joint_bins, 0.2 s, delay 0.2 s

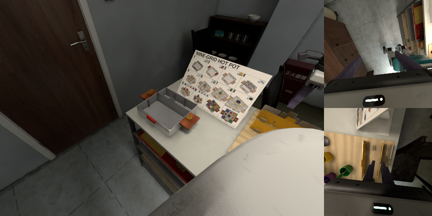R joints 65 110 -79 63 -76 83 -57, 159 -769 178, 1 1 -100, 17 -99 -1, 24. L joints -1 130 40 100 -40 111 -144, 301 322 497, 0 0 -100, 0 -100 0, 128. Torso joints 402. Base. Head -34 45. Camera 137 -46 574, 59 -40 -70, -57 -82 0

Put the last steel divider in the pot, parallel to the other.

129 109 114 82 140 127 99 47 128 128 128 128 128 128 128 255 128 128 128 128 128 128
